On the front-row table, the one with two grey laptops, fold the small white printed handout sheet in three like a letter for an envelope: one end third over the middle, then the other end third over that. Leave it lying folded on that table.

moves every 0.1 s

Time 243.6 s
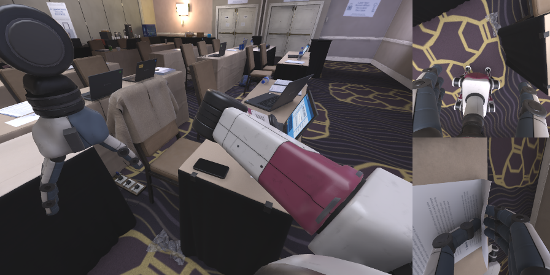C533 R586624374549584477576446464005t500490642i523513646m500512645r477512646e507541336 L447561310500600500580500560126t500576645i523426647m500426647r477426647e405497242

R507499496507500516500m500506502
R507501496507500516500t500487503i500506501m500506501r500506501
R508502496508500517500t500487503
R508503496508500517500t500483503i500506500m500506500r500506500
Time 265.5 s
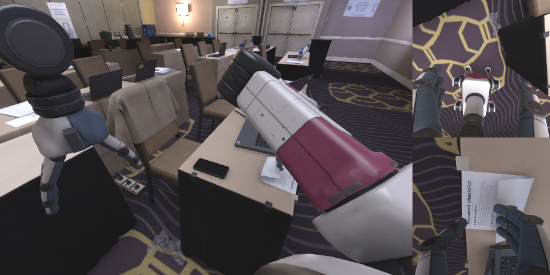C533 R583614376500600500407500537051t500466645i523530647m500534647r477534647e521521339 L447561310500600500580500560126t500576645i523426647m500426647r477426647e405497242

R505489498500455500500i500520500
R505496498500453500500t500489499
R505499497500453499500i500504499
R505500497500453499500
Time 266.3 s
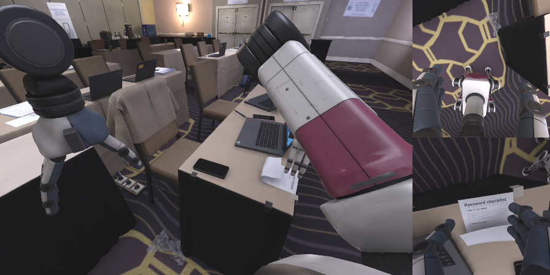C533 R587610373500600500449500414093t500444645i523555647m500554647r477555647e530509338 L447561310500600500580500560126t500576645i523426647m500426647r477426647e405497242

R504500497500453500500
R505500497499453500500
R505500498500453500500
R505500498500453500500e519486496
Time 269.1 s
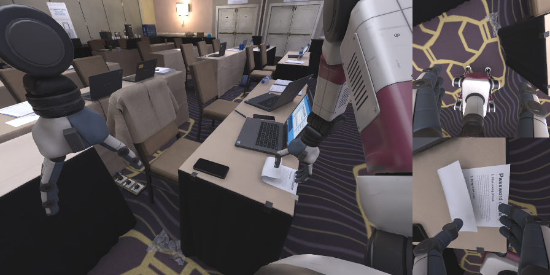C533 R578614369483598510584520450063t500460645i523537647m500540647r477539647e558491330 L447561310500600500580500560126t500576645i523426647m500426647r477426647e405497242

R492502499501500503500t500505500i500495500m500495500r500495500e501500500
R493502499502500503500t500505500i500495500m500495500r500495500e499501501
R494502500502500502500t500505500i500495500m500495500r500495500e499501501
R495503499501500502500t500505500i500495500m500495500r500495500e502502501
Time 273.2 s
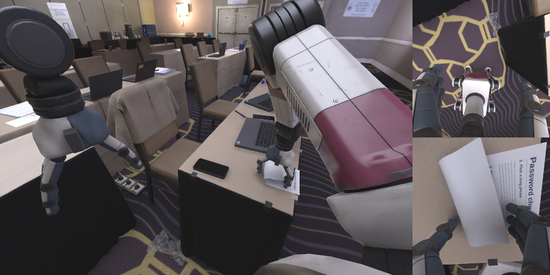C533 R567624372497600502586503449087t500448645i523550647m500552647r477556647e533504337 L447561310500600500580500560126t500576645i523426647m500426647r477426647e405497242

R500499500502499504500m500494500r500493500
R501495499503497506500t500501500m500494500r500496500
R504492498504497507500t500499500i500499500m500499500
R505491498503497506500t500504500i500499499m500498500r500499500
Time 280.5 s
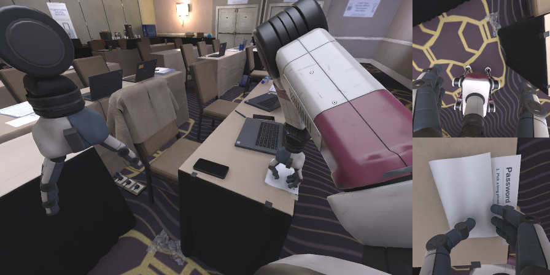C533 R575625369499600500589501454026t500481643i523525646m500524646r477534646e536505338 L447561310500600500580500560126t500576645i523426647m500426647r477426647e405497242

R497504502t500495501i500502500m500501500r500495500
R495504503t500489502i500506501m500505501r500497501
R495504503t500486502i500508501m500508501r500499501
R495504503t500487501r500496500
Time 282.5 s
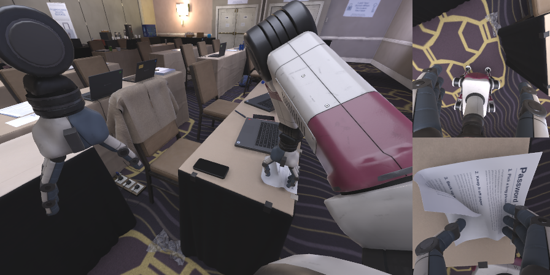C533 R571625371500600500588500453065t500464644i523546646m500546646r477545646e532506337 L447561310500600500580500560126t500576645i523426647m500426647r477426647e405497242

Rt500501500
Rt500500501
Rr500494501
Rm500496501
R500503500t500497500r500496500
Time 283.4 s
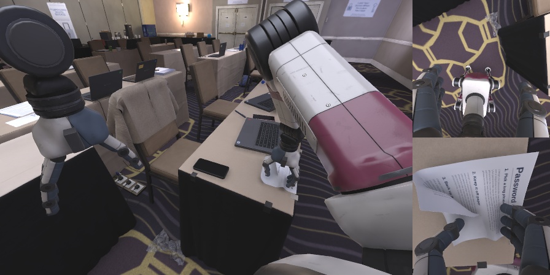C533 R572625371500600500589500453063t500461645i523540646m500542646r477542646e532506338 L447561310500600500580500560126t500576645i523426647m500426647r477426647e405497242

R502504499t500507500i500498501m500498501r500498501
R503504499t500511499i500497501m500497501r500497501
R503504498i500496500m500496500r500496500
R503504498t500510499i500496500m500495500r500495500
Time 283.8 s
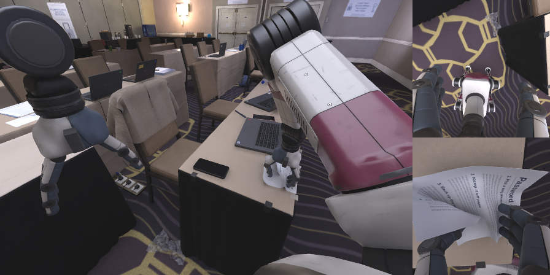C533 R573625370500600501588500453053t500467644i523537646m500538646r477538646e533506338 L447561310500600500580500560126t500576645i523426647m500426647r477426647e405497242

R503504498t500508499i500495500m500495500r500495500
R503504498500500502500t500508499m500495500r500495500
R503504499t500508498i500495500m500495500r500495500
R502504499m500495500r500495500
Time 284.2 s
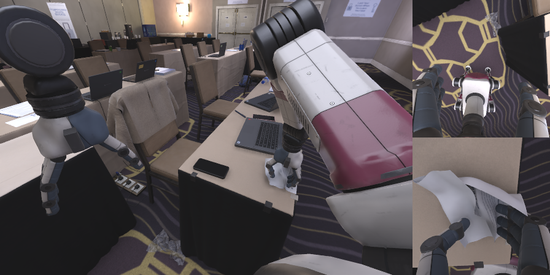C533 R574625370499600500588501453045t500471644i523532646m500534646r477534646e535505338 L447561310500600500580500560126t500576645i523426647m500426647r477426647e405497242

Rt500508498i500496500
Rt500507499m500496500r500496500
Rt500507499
Ri500497500
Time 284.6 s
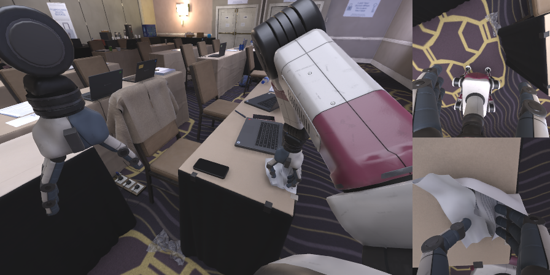C533 R574625370499600500588501453041t500474644i523531646m500532646r477532646e535505338 L447561310500600500580500560126t500576645i523426647m500426647r477426647e405497242

Rt500505499
Rt500503500i500498500m500498500
Rt500502500r500498500
Rt500501500i500499500
R498504501t500500501
R497504501501500501500t500496501i500500501m500499501r500499501
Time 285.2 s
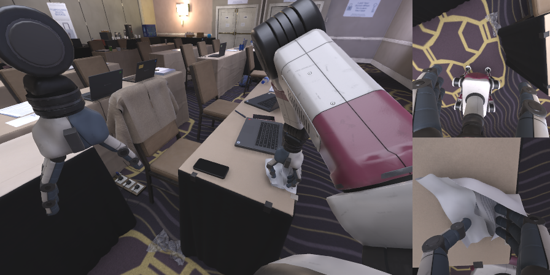C533 R574625370499600500588501453041t500473644i523531646m500532646r477532646e535505338 L447561310500600500580500560126t500576645i523426647m500426647r477426647e405497242

R496504502501500502500t500491501i500504501m500503501r500503501
R496504502t500493500i500501501m500499501r500500501
R496504502501500503500t500488499i500506500m500504500r500505500
R496503502502500505500t500492499i500502500m500501500r500501500
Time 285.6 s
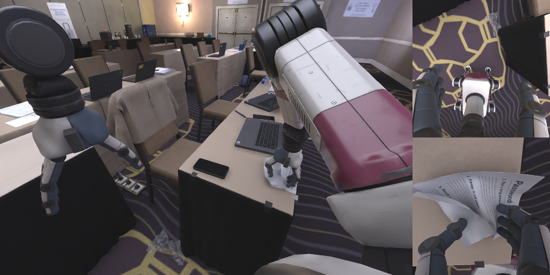C533 R573624370498600501589503454055t500465645i523536647m500537646r477536646e535505338 L447561310500600500580500560126t500576645i523426647m500426647r477426647e405497242

R497500502505500509500t500487499i500508500m500506500r500506500
R499498501507500513500t500492500i500505500m500503500
R499495500505500511500t500496500i500506500m500504500r500505500
R500493500503500506500t500500501i500505500m500503501r500503501
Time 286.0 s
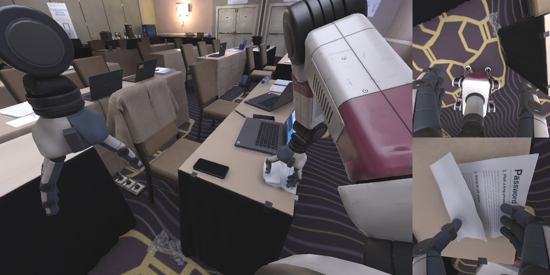C533 R572622370485599508587517454068t500456644i523542646m500541646r477542646e546500336 L447561310500600500580500560126t500576645i523426647m500426647r477426647e405497242

R499490501501500501500i500502500m500501500r500501500
R499487501499500499500t500500501
R501484503498500496500i500499500r500499500
R502482506496500493500t500498500i500500501m500501500r500501500
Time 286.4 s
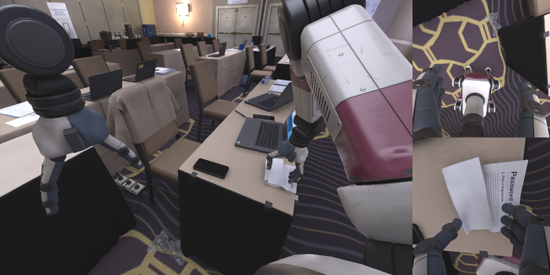C533 R572617371487599507588515454068t500457645i523543646m500542646r477542646e543497334 L447561310500600500580500560126t500576645i523426647m500426647r477426647e405497242

R503480508495500491500i500501500
R503479508495500491500i500501500
R502486506497500494500
R501495502
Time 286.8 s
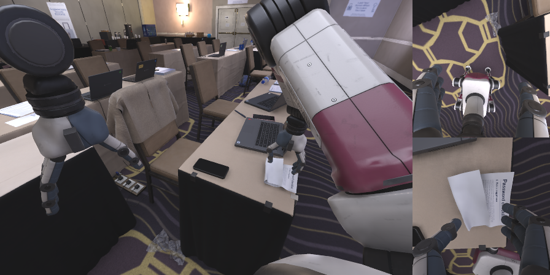C533 R574609374499600501589501454070t500455645i523544647m500543647r477543647e531499333 L447561310500600500580500560126t500576645i523426647m500426647r477426647e405497242

hold
Ri500499500
hold
R499502502500501500500t500497500i500502500m500504500r500503500
R497506505501502501500i500503500
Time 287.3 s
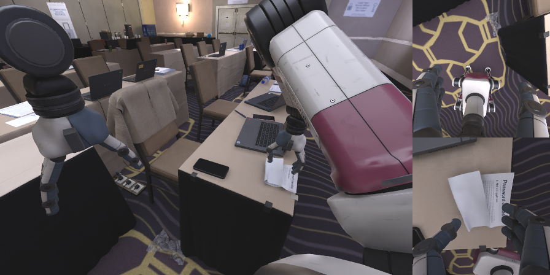C533 R573610374499600501588502453073t500454645i523544647m500544647r477544647e530499333 L447561310500600500580500560126t500576645i523426647m500426647r477426647e405497242

R494510508501503502500t500494500i500505500m500505500r500505500
R493511509501504503500r500504500e507505505
R493511509501504502500t500494500i500505500m500505500r500505500
R494512509502503502500r500504500
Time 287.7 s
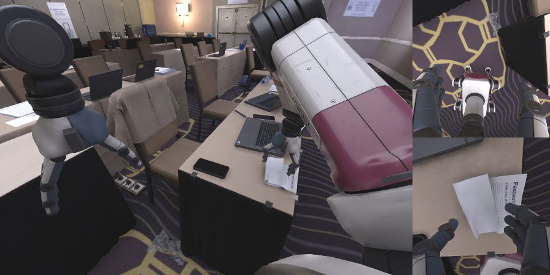C533 R571614378496600503585505448083t500449645i523549647m500549647r477549647e532501335 L447561310500600500580500560126t500576645i523426647m500426647r477426647e405497242

R494515508501503502500i500503500m500504500
R496517506i500502500m500502500r500502500
R497516503
R498512501t500499500
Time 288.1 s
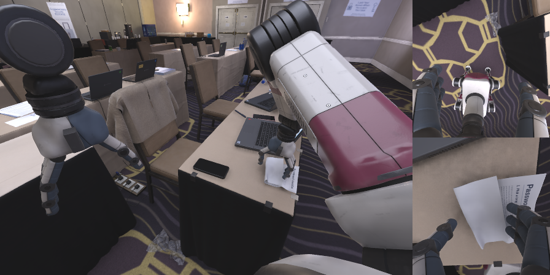C533 R569621380494600503584507446087t500447645i523551647m500552647r477551647e533506337 L447561310500600500580500560126t500576645i523426647m500426647r477426647e405497242

R499509500501500500500
R500509500501500501500
R501508501
R505504504500498500500
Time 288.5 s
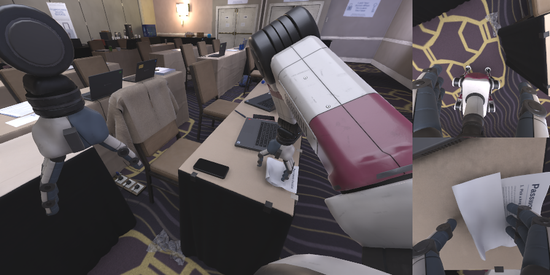C533 R569624381494600504584507447088t500447645i523552647m500552647r477552647e535508339 L447561310500600500580500560126t500576645i523426647m500426647r477426647e405497242

R509503505500496500500
R512503502501496501500
R513503499501497501500i500501500r500501500
R513503496
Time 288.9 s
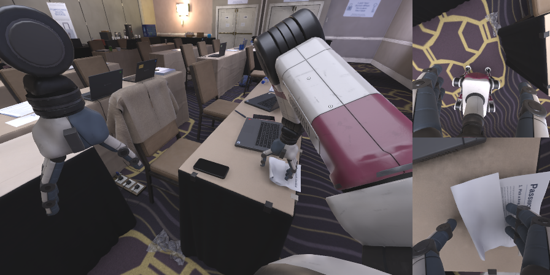C533 R573623381494600504586507450086t500447645i523550647m500550647r477550647e537508340 L447561310500600500580500560126t500576645i523426647m500426647r477426647e405497242

R513503495500498501500i500503500m500502500
R513503495500498501500m500503500r500503500
R511503495500498501500i500504500
R507503497m500504500r500504500
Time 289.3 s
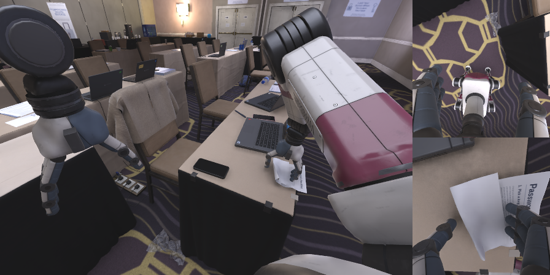C533 R577623380494600503588507452086t500447645i523550647m500550647r477550647e541508340 L447561310500600500580500560126t500576645i523426647m500426647r477426647e405497242

Ri500505500
Rm500504500r500504500
Ri500506500m500504500r500504500
R502503499501500501500t500501500i500505500r500503500
R505495498502500503500
R509485496503500506500
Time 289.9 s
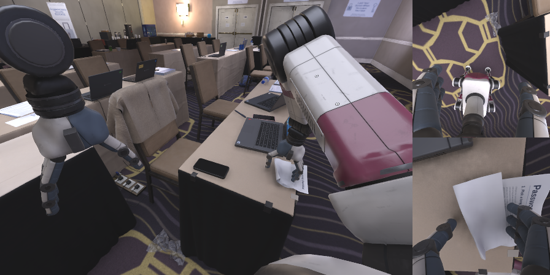C533 R578623379493600504588508453089t500447645i523553647m500553647r477553647e542507340 L447561310500600500580500560126t500576645i523426647m500426647r477426647e406497242

R513480493504500507500i500499500m500499500r500499500
R517482490503500506500t500498500i500499500m500499500r500500499
R519490489r500499500
R521498489500500500500t500496500i500502500m500502500r500502500
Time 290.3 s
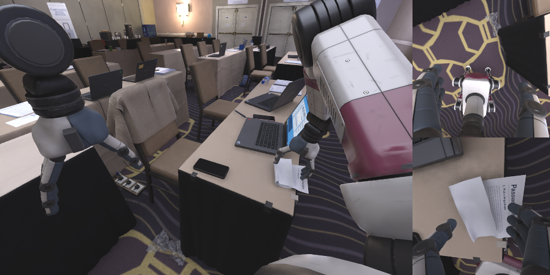C533 R584616375485598508587517453089t500446645i523553647m500553647r477553646e552500337 L447561310500600500580500560126t500576645i523426647m500426647r477426647e405497242

R520501489499500498500
R520500489498500497500r500502500
R513500493
hold
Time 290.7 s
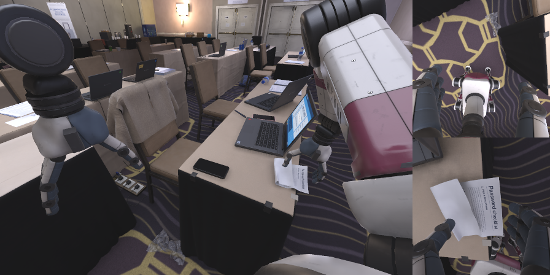C533 R592616371487599507587514453094t500444645i523555647m500555647r477555646e555500337 L447561310500600500580500560126t500576645i523426647m500426647r477426647e405497242

hold
R502503499501499502500t500502500i500498500m500498500r500498500
R503505498503498505500t500504500i500499500m500499500
R504507498504498507500t500508500i500497500m500497500r500496500
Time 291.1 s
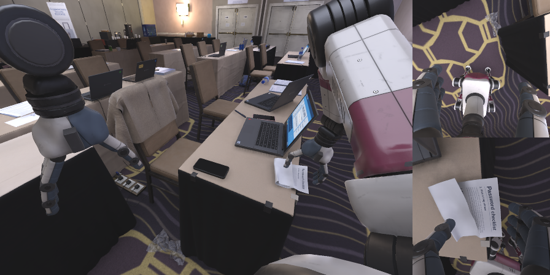C533 R593617371484598508587518454092t500445645i523554647m500554647r477554646e559500336 L447561310500600500580500560126t500576645i523426647m500426647r477426647e405497242

R504507498504498508500t500504500i500495500m500495500r500494500e532500495
R504508497504497508500e534503495
R505508497505497509500t500501500i500495500m500495500r500494500
R505510497505498510500i500495500m500495500r500495500
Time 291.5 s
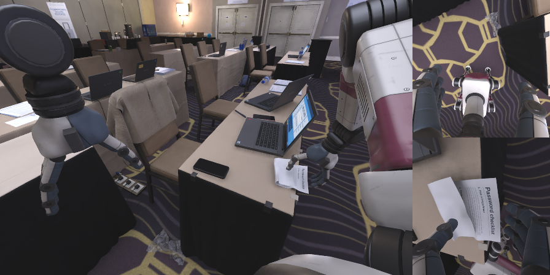C533 R594620370474596513586529459084t500449645i523550647m500550647r477549646e573501334 L447561310500600500580500560126t500576645i523426647m500426647r477426647e405497242

R504513498505498511500t500505500i500495500m500495500r500495500e533515497
R502515499505499511500t500503500i500495500m500495500r500496500e527516498
R500514500504500509500t500507500i500495500m500495500r500495500e524516498
R499510500503500506500t500508500i500495500m500495500r500495500
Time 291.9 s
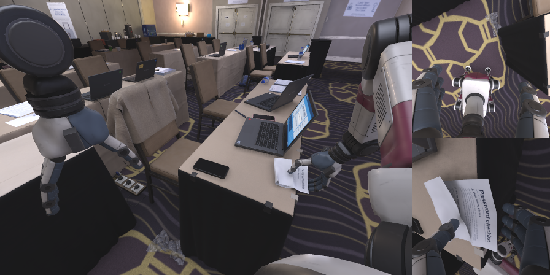C533 R595626369458589519581546463074t500452645i523544647m500544647r477543646e585507333 L447561310500600500580500560126t500576645i523426647m500426647r477426647e405497242

R498505501502500503500t500507500i500495500m500495500r500495500
R497502501501500502500t500507500i500495500m500495500r500495500
R497501502t500504500i500495500m500495500r500495500
R498500501t500504500i500495500m500495500r500495500
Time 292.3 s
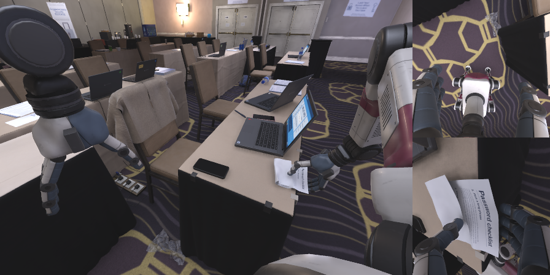C533 R594627370454587521579550464061t500460645i523538647m500538647r477537646e587509333 L447561310500600500580500560126t500576645i523426647m500426647r477426647e405497242

R498500501499500498500t500505500i500495500m500495500r500495500
R498498501498500496500t500505500i500495500m500495500r500495500
R497497501497500493500t500505500i500495500m500495500r500495500
R496496501496500490500t500505500i500495500m500495500r500495500
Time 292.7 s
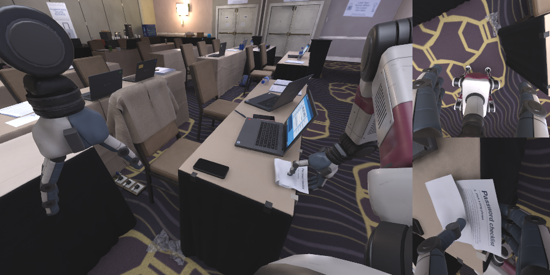C533 R593627370458589519581546463052t500464645i523534647m500533647r477532646e583507334 L447561310500600500580500560126t500576645i523426647m500426647r477426647e405497242

R497495501494500487500t500506500i500495500m500495500r500495500
R497494502493500485500t500506500i500495500m500495500r500496500
R497494502492500483500t500506500i500495500m500495500r500495500
R496494502492500483500t500503500i500499500m500499500r500500501
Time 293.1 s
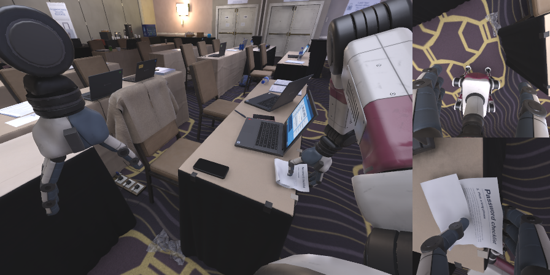C533 R592625371479597509589523460040t500470645i523527647m500527647r477526646e565504338 L447561310500600500580500560126t500576645i523426647m500426647r477426647e405497242

R495495502493500485500t500505499i500498500m500498500r500498500
R496498501496500491500t500508498i500496499m500496499r500496499
Rt500510497i500494499m500494499r500494499
Rr500495499
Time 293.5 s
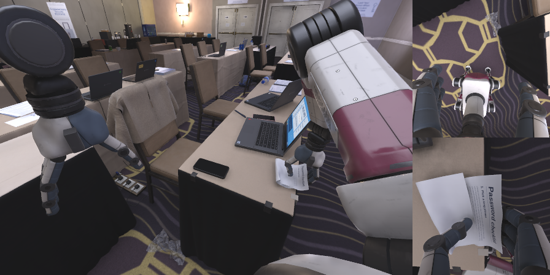C533 R591623371493600503591507459032t500475644i523525646m500524646r477524646e552505339 L447561310500600500580500560126t500576645i523426647m500426647r477426647e406497242

Ri500496500m500496500r500496500
Rt500502500
R500500501t500500501m500499500r500499500
Rt500499501
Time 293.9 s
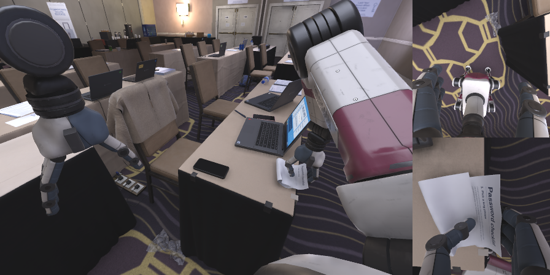C533 R591623371493600503591507459022t500481643i523520646m500520646r477520646e552506339 L447561310500600500580500560126t500576645i523426647m500426647r477426647e405497242

Rt500498501
hold
R501499500502500504500t500498501
R502498500505500511500
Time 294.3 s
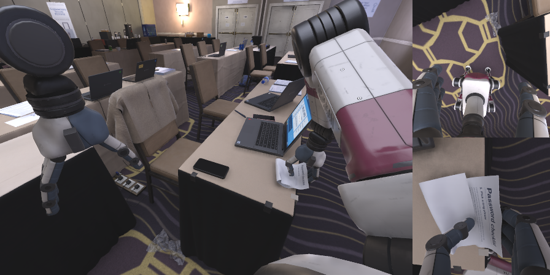C533 R591623371489599505590512459023t500479644i523520646m500520646r477520646e554505339 L447561310500600500580500560126t500576645i523426647m500426647r477426647e406497242

R502497501506500515500t500498501i500501501m500501501r500501501
R501497501507501515500
R499498502505501510500t500493501i500507501m500507501r500507501
R498499501502500505500t500496500i500503500m500503500r500504500
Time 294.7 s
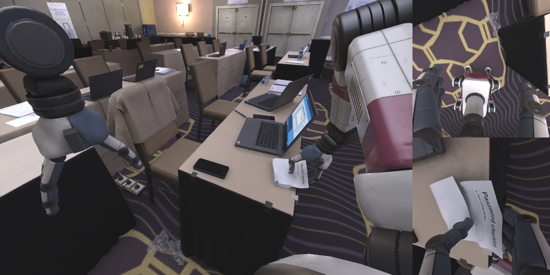C533 R591622372472595513586531460030t500476645i523523647m500523647r477523647e569503336 L447561310500600500580500560126t500576645i523426647m500426647r477426647e405497242

R497499502500500500500t500491500i500508500m500508500r500509500
R496500502499500497500t500497500i500502500m500502500r500502500
R496501502496500492500t500496500i500504500m500504500r500504500
R497502502494500487500t500499500i500500499m500501500r500500499
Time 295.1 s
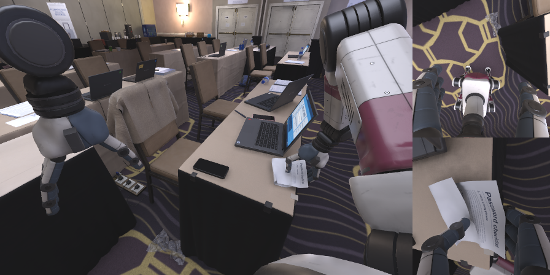C533 R590622373479597510588523459039t500471645i523527647m500527647r477528647e564503337 L447561310500600500580500560126t500576645i523426647m500426647r477426647e405497242

R497504502493500484500t500498500i500501500m500502500r500501500
R496504501492500484500t500499500i500501500m500501500
R497503501494500488500
R499502501497500494500
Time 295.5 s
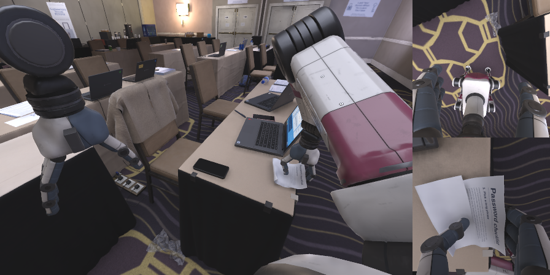C533 R589623373498600501591503458041t500470645i523528647m500528647r477528647e546508340 L447561310500600500580500560126t500576645i523426647m500426647r477426647e406497242

hold
hold
hold
R501498499503500506500r500501500
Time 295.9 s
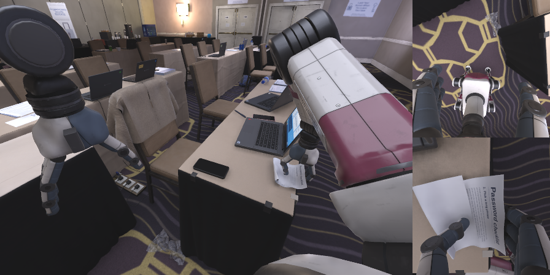C533 R589624373498600500591502458041t500470645i523528647m500529647r477528647e545509341 L447561310500600500580500560126t500576645i523426647m500426647r477426647e405497242

R502496499506500512500r500500499e540483493
R503496498507500514500r500500499
R503497498506500513500i500499500m500499500
R502500499t500504499i500498499m500498499r500498500
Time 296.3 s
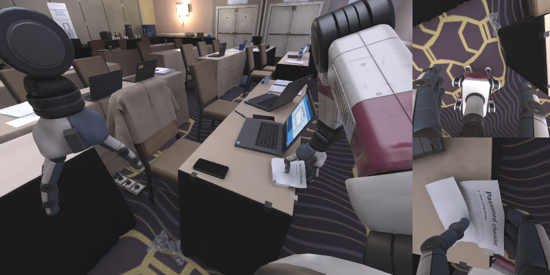C533 R589622373481598509589521459041t500470645i523528647m500529647r477528646e561503338 L447562310500600500580500560126t500576645i523426647m500426647r477426647e405497242

R502501500500500500500t500507498i500496499m500496499r500497500
R500502500496500492500t500509498i500495499m500495499r500496500
R498503500494500487500r500496499
R497503501493500485500t500506499i500496500m500496500r500496500
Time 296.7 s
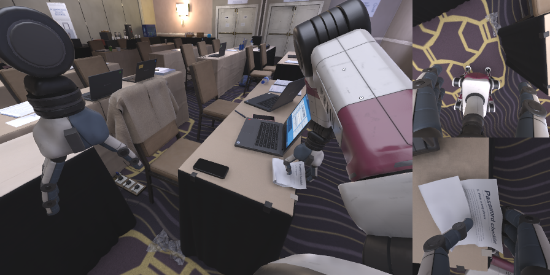C533 R590623373489599505590512458030t500477643i523524646m500524646r477525646e554505339 L447562310500600500580500560126t500576645i523426647m500426647r477426647e405497242

R498503501494500486500i500497500m500497500
R499502501496500491500t500501500
Rt500500501
Rt500498501
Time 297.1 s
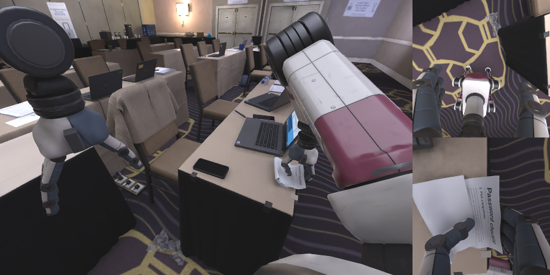C533 R590624373503600499591497458025t500480643i523521646m500521646r477522646e542510341 L447562310500600500580500560126t500576645i523426647m500426647r477426647e405497242

hold
Rt500498501
hold
R500499500502500504500
R501497499505500511500i500501501
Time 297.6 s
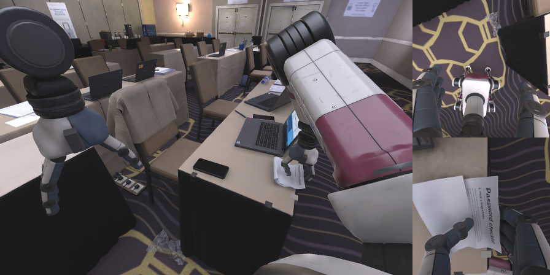C533 R590624373501600500591499458026t500478644i523521646m500521646r477522646e544509341 L447562310500600500580500560126t500576645i523426647m500426647r477426647e405497242

R502497498507500515500m500501501
R502497498507500516500
R500498499505500512500t500498501r500501501
R499499500t500496501i500503500m500503500r500503501
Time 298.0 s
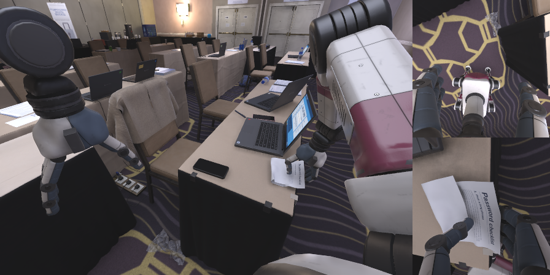C533 R590623373480598509589521459028t500477644i523522647m500522647r477522646e561503338 L447562310500600500580500560126t500576645i523426647m500426647r477426647e405497242

R498500501499500497500t500494501i500505500m500505500r500505501
R498502501496500490500t500494500i500505500
R497503501494500486500r500503500
R497504501493500484500
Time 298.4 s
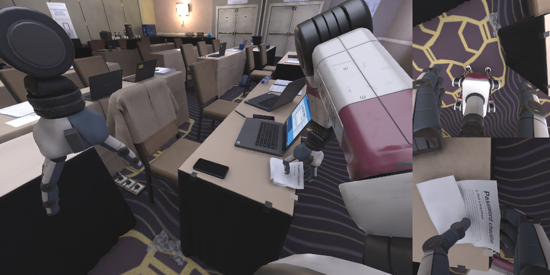C533 R589623373491600504590510458038t500472645i523527647m500527647r477527647e552505340 L447562310500600500580500560126t500576645i523426647m500426647r477426647e405497242

R498503501494500488500
R499501501497500494500
R501500500
hold
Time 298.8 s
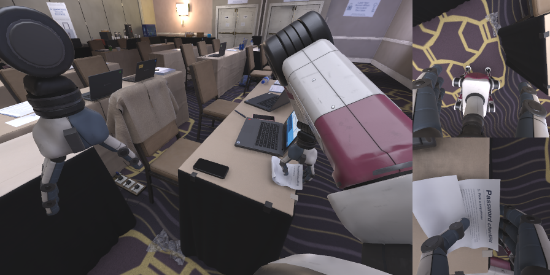C533 R589624373502600499591497458039t500471645i523527647m500527647r477527647e542509341 L447562310500600500580500560126t500576645i523426647m500426647r477426647e405497242

R500500500
Rt500501500i500499500m500499500r500499500
R498502501499501498500t500504499i500497499m500498499r500497499
R497503501498502496500t500507498i500496499m500496499r500496499
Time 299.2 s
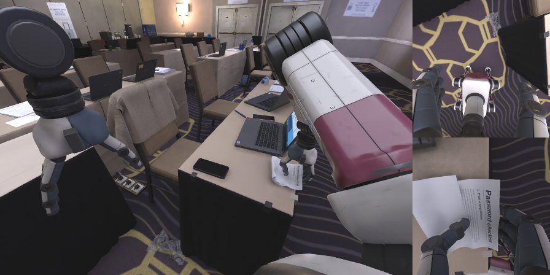C533 R589624373503600499590496457038t500471645i523527647m500527647r477527647e541510341 L447562310500600500580500560126t500576645i523426647m500426647r477426647e405497242

R496502501t500509498i500495499m500495499r500495499
R497502501
R498502501t500506499i500497500m500496500r500496500
R497502501t500506499i500497499
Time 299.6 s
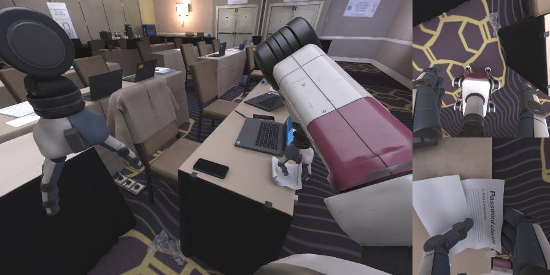C533 R587625374506600497590494456027t500478643i523522646m500522646r477522646e538511341 L447562310500600500580500560126t500576645i523426647m500426647r477426647e405497242

R497501502i500497500m500497500r500497500
R496501502499500499500t500504500i500497500m500497500r500497500
R496501502498500496500t500504500i500497500m500497500r500497500
R495500502496500492500i500497500m500497500r500497500
